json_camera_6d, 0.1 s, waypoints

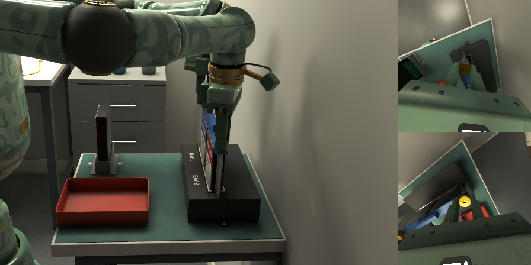R 46 15 867, -4 92 39, -24 37 -90, 26. L 20 -80 1097, -5 92 39, 88 23 -41, 25. Base. Camera 1356, 5 -92 -39
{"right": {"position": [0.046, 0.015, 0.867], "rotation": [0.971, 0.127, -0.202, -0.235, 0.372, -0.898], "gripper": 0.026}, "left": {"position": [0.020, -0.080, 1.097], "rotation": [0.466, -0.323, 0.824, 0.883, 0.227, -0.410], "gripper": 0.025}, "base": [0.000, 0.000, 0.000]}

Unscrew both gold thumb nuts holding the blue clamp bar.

{"right": {"position": [0.043, 0.017, 0.868], "rotation": [0.866, -0.151, 0.477, 0.497, 0.357, -0.791], "gripper": 0.000}, "left": {"position": [0.020, -0.080, 1.100], "rotation": [-0.266, -0.404, 0.875, 0.962, -0.061, 0.264], "gripper": 0.000}, "base": [-0.001, 0.000, 0.000]}
